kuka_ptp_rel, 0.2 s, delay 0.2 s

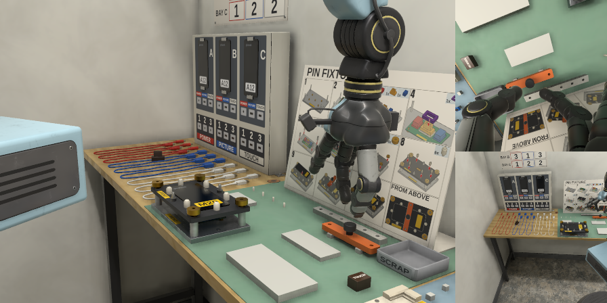R joints 26 38 -3 111 10 30 -75, 612 -280 88, 4 4 -100, 79 61 6, 30, tips 0 -28 176, 30 125 157, 0 25 178, -30 124 157. Torso joints 515. Base. Camera -136 -481 350, 83 51 -23, 52 -85 0

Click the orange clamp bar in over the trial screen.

PTP_REL {A1 -0.07, A2 0.05, A3 -0.03, A4 -0.06, A5 -0.03, A6 0.03, A7 0.08}
GRIP(30.7)
